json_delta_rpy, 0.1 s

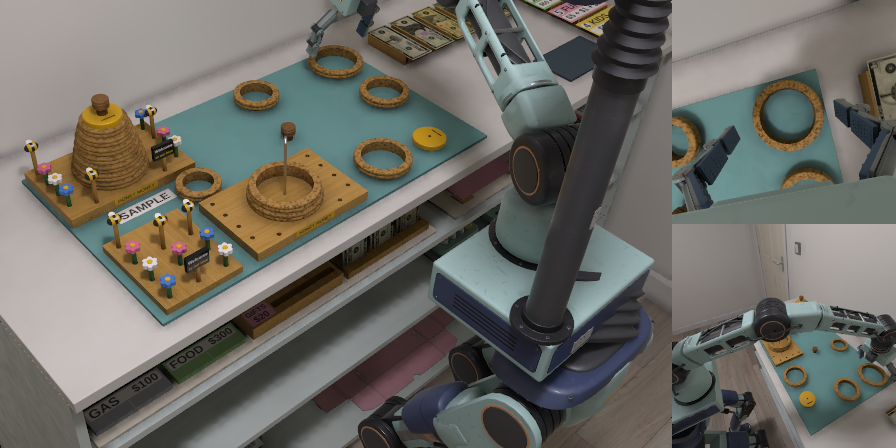R 749 -246 69, 31 1 -95, -1 -100 -1, 138. Base. Camera -430 917 1021, 52 -53 -67, -68 -73 5

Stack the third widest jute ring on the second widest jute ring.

{"arm": {"position": {"x": 1.2, "y": -1.3, "z": -3.8}}}
